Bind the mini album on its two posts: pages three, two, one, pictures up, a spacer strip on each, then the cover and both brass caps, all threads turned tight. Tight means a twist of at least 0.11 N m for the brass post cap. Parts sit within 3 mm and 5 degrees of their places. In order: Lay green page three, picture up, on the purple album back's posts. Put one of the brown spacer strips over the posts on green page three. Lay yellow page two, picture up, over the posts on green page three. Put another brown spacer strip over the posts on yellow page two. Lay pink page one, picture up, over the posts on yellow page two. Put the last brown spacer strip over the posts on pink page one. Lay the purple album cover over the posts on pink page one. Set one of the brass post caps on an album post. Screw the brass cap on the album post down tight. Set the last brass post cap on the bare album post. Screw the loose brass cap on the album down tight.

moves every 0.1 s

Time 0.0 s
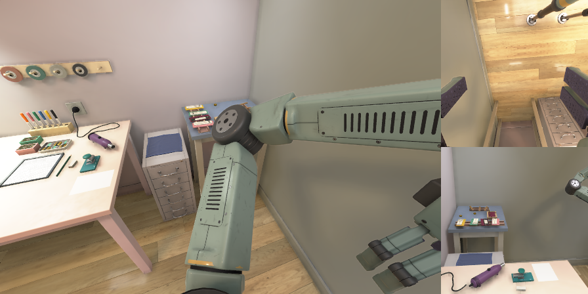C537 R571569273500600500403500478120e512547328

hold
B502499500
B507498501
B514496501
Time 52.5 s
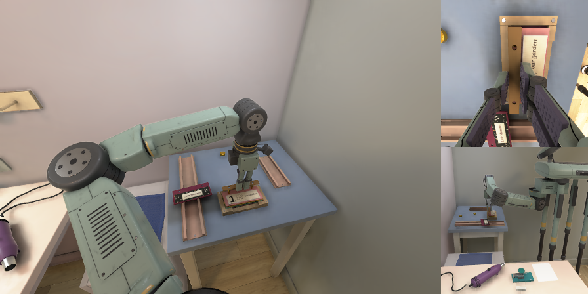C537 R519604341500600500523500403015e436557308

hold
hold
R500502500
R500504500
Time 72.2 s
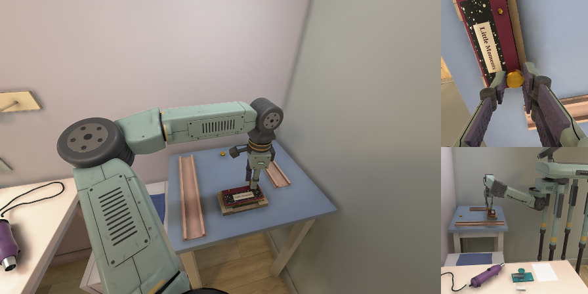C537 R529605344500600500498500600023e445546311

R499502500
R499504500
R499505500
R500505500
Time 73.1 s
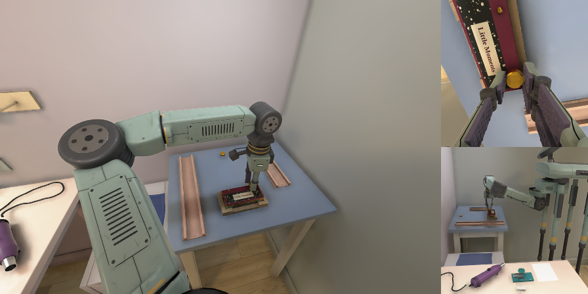C537 R529607344500600500498500600023e445547311

R499501500500511500500
R499501500500529500500e500515506
R500501500500546500500
R500501500500556500500
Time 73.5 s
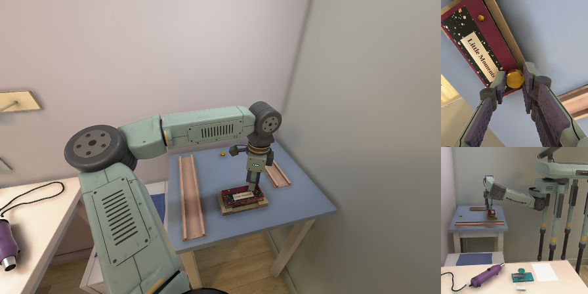C537 R529607344500600500525500597023e444551313

R500501500500559500500
R499501500500558500500
R499501500500558500500e501521507
R500501500500557501500
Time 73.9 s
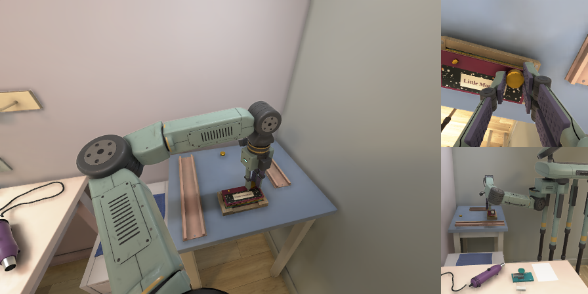C537 R529607344500600500588500547023e444559315

R500501500500558500500e500502501
R500501500500559500500
R499501500500558500500e500504501
R499501500500558500500e500499499
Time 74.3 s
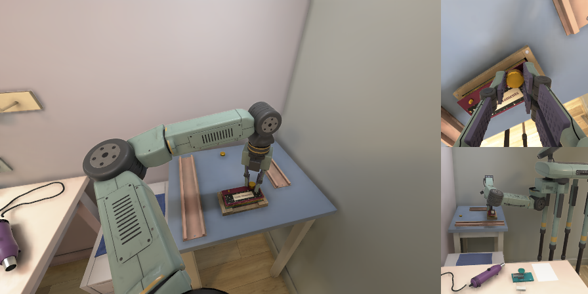C537 R529607344500600500594500467023e444562316

R499501500500557500500
R499501499500559500500e499499499
R499501500500558500500e499498499
R499501499500559500500
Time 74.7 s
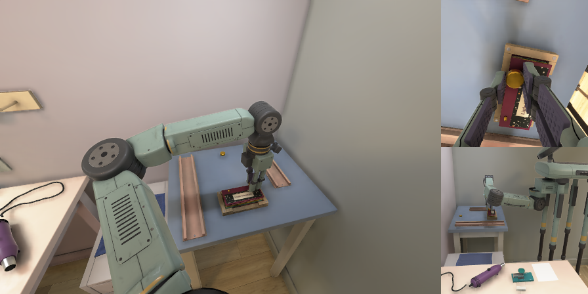C537 R529607344500600500531500405023e444560316

R499501500500559500500e500498499
R499501500500558501500
R499501500500559501500e500499500
R499501500500559500500e499495498
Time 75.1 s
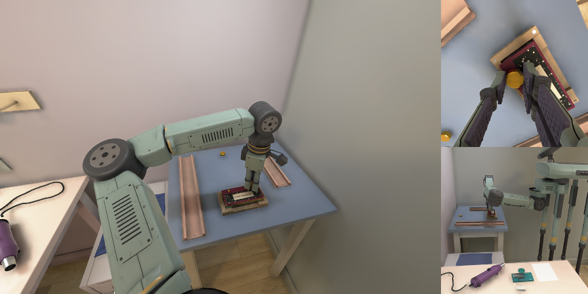C537 R529607344500600500462500408023e444561316

R499501500500559500500
R499501500500557500500e500507502
R499501500500557500500e500500500
R499501500501559500500
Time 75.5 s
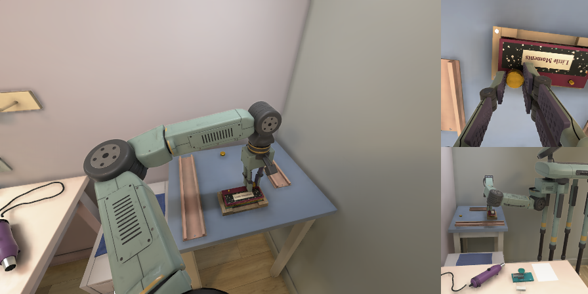C537 R529607344500600500403500476023e444561316

R499501500501558500500e500498499
R499501500500558501500e500496499
R499500500500559501500
R499500500500558501500
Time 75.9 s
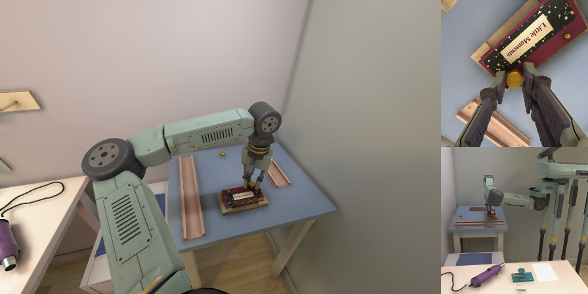C537 R529607344500600500416500555023e444561316

R499500500500555501500
R499500500500536500500
R499500500500514500500
hold
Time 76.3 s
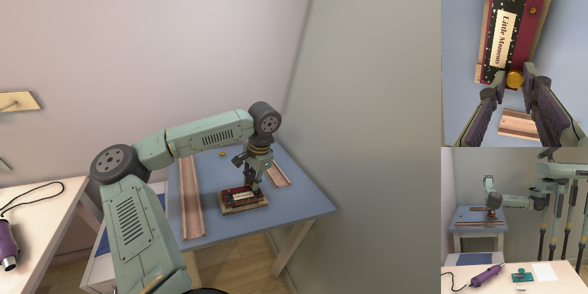C537 R529607344500600500455500589023e445566317

hold
R499501500500496500510
R499501500500489500509
R499500500500471500500
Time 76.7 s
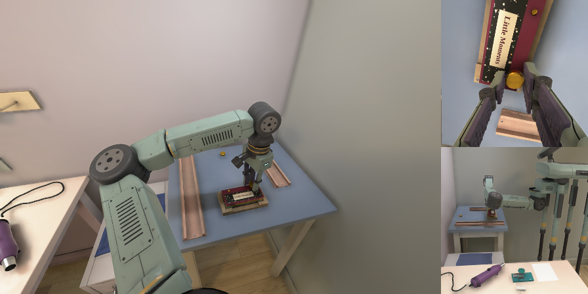C537 R529607344500600500452500588025e444566317

R500500500500454500500
R500500500500444501500
R501500500500443500500
R500499501500441500500
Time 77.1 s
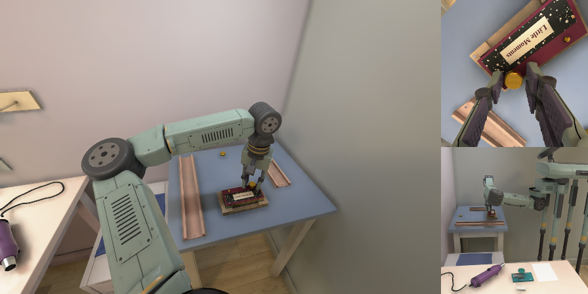C537 R529607344500600500405500533032e444559315

R500500500500441500500
R500500500500442500500e500478492
R500500500500443500500
R500500500500442500500
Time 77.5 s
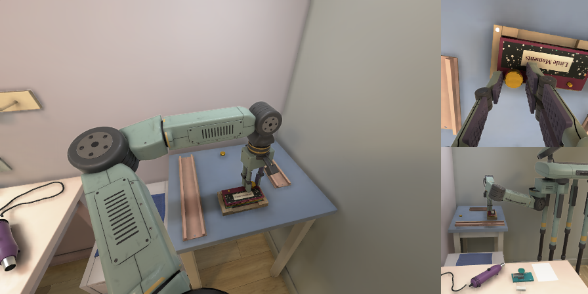C537 R529607344500600500412500453032e444551313

R500500500500442500500e499496498
R500500500500443500500
R500500500500443500500e499504501
R500499500500443500500e500500500
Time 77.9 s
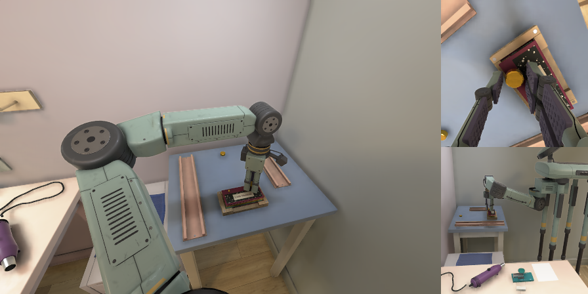C537 R529607344500600500474500403032e445548312

R500500500500442500500e499503501
R499500500500443500500e501499500
R500500500500443500500e499503501
R500500500500443500500e500503501
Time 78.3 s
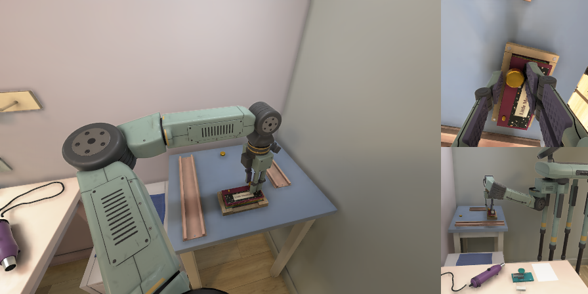C537 R529607344500600500553500415032e444549312

R500500500500442500500e501498499
R500500500500443500500e500500500
R500500500500442500500e502495499
R500500500500442500500e500502501
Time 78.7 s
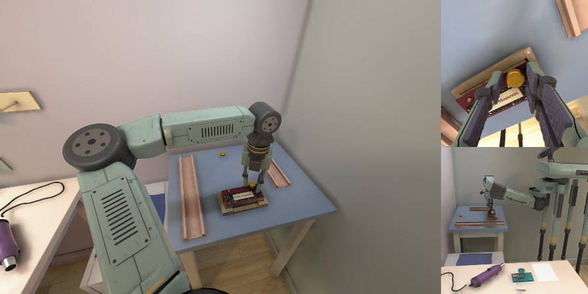C537 R529608344500600500598500481032e444549312

R500500500500443500500e500499499
R500500500500443500500e500505502
R500500500500443501500e501500501
R500500500500442500500e500502501
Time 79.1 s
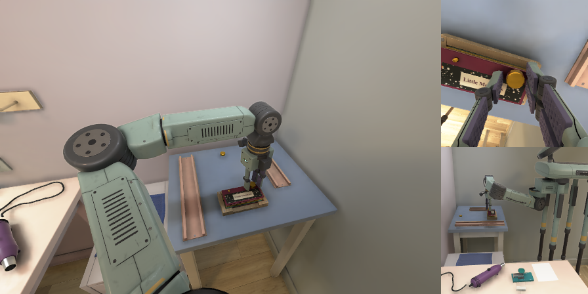C537 R529607344500600500581500559032e444550312

R500500500500443500500e500499500
R500500500500443500500
R500500500500446500500
R500500500500466500500
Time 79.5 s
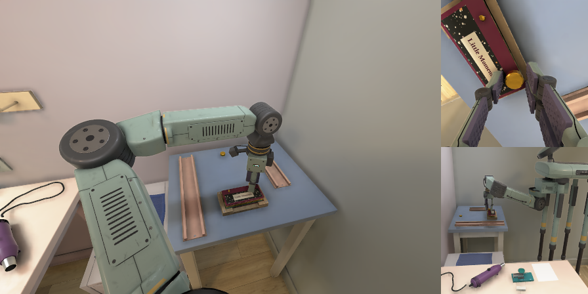C537 R529608344500600500514500599032e445546311

R500500499500486500500
R500500500
hold
R500500500500501500482
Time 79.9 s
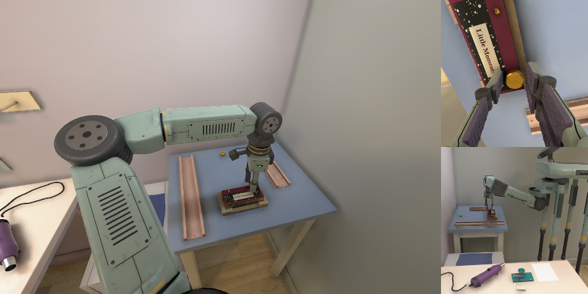C537 R529608344500600500502500600032e445544310

R500500500500504500500
R500500500500511500500e499508503
R500500500500529500500
R500500500500546500500
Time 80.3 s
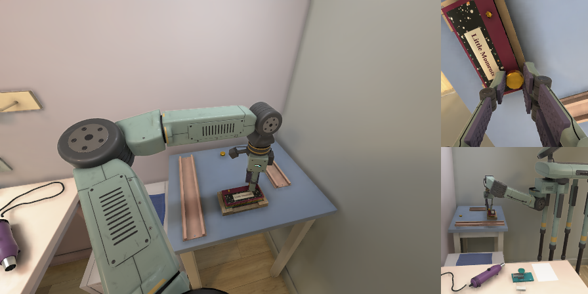C537 R529607344500600500521500598023e445547311

R500500500500555500500
R500500500500556500500
R500500500500557500500e499523508
R500500500500557500500
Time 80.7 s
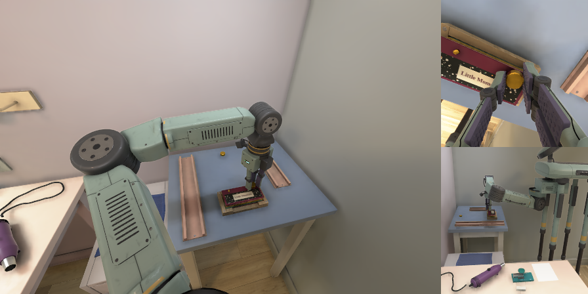C537 R529607344500600500584500554023e444555314

R500500500500558500500
R499500500500559500500
R499500499500558500500e501503501
R499500499500557501500
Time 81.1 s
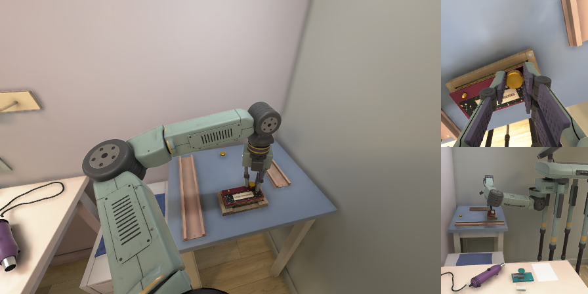C537 R529607344501600500599500485023e444561316

R499500499500557501500e499501500
R499500499500558501500e500496499
R499500499500558501500
R499500500500558501500e501498500
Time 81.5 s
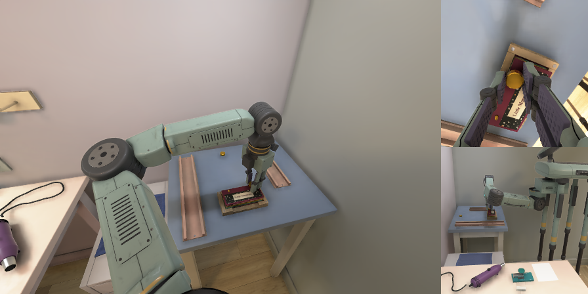C537 R529607344501600501548500413023e444561316

R498501500499558501500e500496499
R498500500500557501500
R498500500500556500500e500501500
R498501500500558501500e500497499
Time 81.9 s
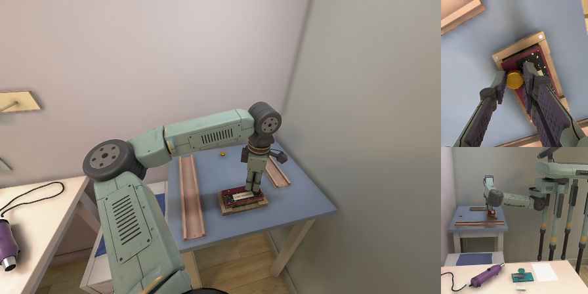C537 R529607344501600500479501402023e444561316

R498501500500557501500
R499500500500558501500e499497499
R499500501500558501500e500498500
R499500501500557500500e500500500
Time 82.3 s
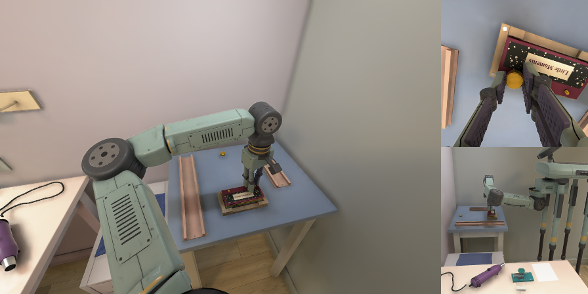C537 R529607343500600500414500449023e444561316

R499500501500557500500e499495498
R499500501501558500500
R499500500501558500500e500504501
R499500501501557500500e500497499
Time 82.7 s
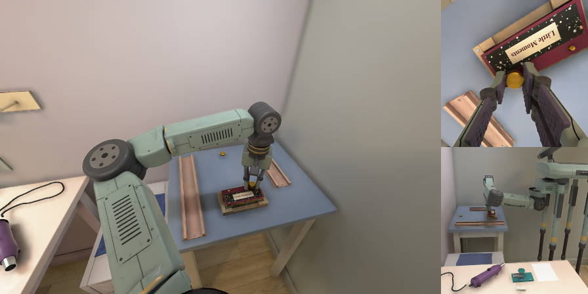C537 R529607343500600500407500538023e444562316

R499500501500557500500
R500500501501554500500
R500500500501534500500
hold
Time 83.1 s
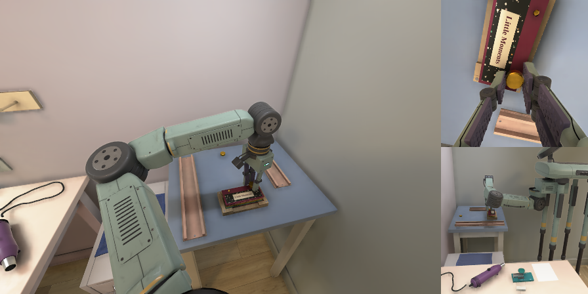C537 R529608343500600500450500587023e444564317

hold
R500500501500500500500
hold
hold
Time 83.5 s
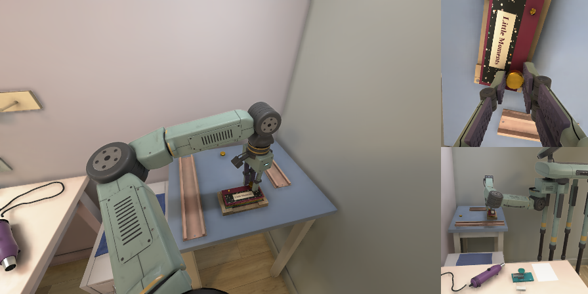C537 R529608344500600500454500589023e444564317

R500500500500496500510
R500500500500489500509
R500500500500471500500
R500500500500454500500
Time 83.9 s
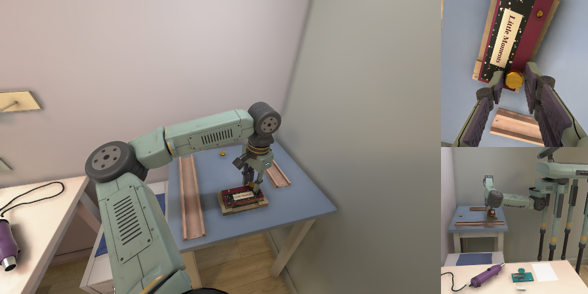C537 R529608344500600500439500579032e444562316

R500500500500444501500
R500499500500443500500
R500500500500443500500e500477492
R500500500500443500500
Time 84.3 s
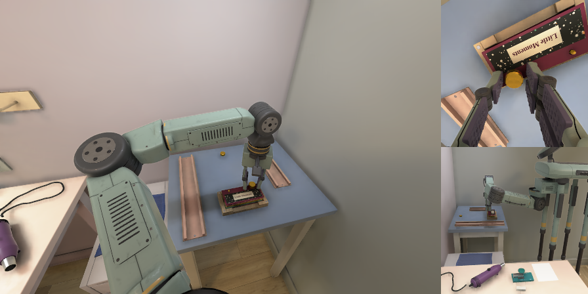C537 R529608344500600500401500510032e444554314

R500500500500444500500
R500499500500443500500e499491496
R500500500500442500500e499498499
R500500500500441500500e500498499
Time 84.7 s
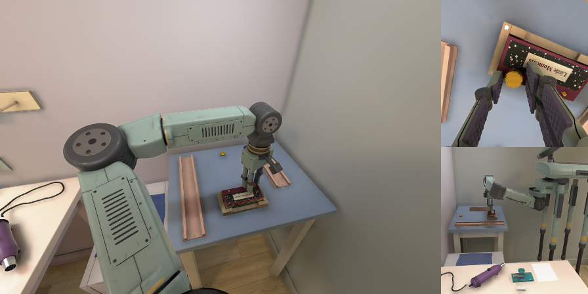C537 R529607344500600500423500436032e444549312

R500500500500442500500e499501500
R500500500500442500500
R500500500500442500500e499503501
R500500500500442500500e500501500
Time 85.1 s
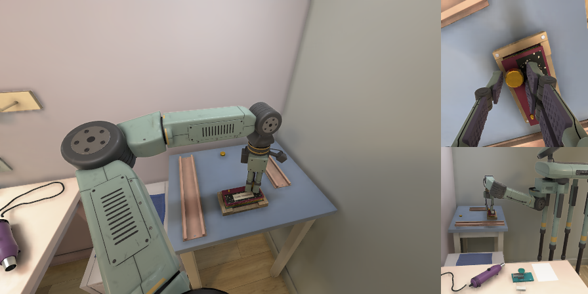C537 R529608344500600500496500400032e444549312

R500500500500443500500e499507502
R500500500500442500500e500499499
R500500500500442500500e500501500
R500500500500441500500e500499500
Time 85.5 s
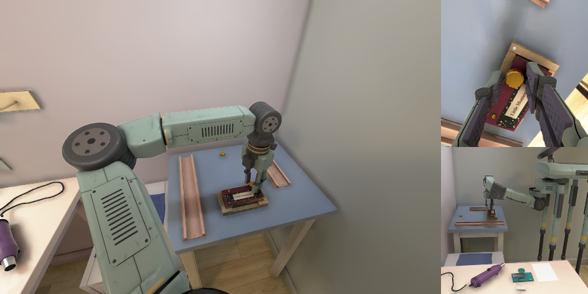C537 R529607344500600500562500421032e444549312

R500500500500443500500e500498499
R500500500500444500500e500500500
R500500500500442500500e501497499
R500500500500442500500e500502501
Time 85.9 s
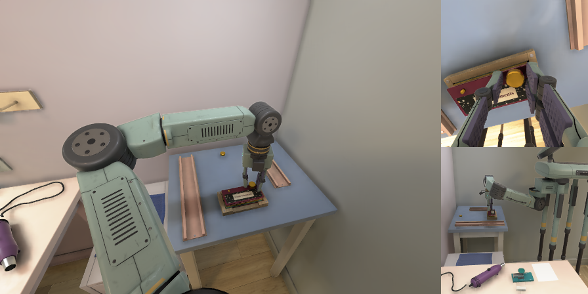C537 R529607344500600500600500502032e444549312

R500500500500443500500e500500500
R500500500500442500500e500505502
R500500500500443500500e501499500
R500500500500442500500
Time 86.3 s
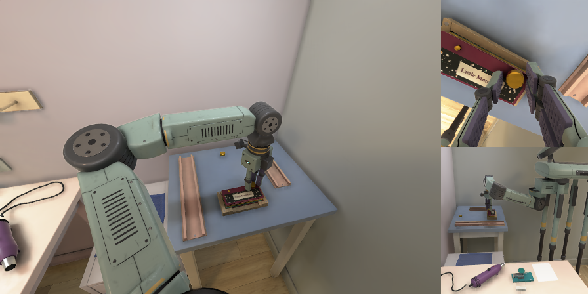C537 R529607344500600500567500574032e444549312

R500500500500443500500e501495499
R500500500500446500500e500500500
R500500500499466500500
R500500500500487500500
